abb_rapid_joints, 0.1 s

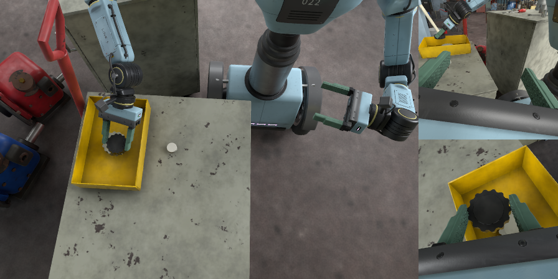R joints 80 93 -105 114 28 -36 -108, 447 -524 122, 74 -19 -64, -25 -97 0, 62. L joints 19 25 -15 112 115 -85 111, 325 65 233, -31 -95 -7, -93 32 -20, 110. Torso joints 85. Camera 712 -242 977, -32 0 -95, -5 100 2
T_ROB_R: MoveAbsJ [80.4,93.1,-104.9,113.9,27.8,-35.8,-107.6], vmax, fine, tool0;
T_ROB_R: g_MoveTo 62.2;
T_ROB_L: MoveAbsJ [19.2,24.8,-15.4,112.3,115.5,-84.9,110.7], vmax, fine, tool0;
T_ROB_L: g_MoveTo 110.0;
Set_torso [85.2];

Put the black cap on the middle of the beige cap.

T_ROB_R: MoveAbsJ [78.2,96.4,-106.6,112.0,24.1,-30.5,-105.4], vmax, fine, tool0;
T_ROB_R: g_MoveTo 52.3;
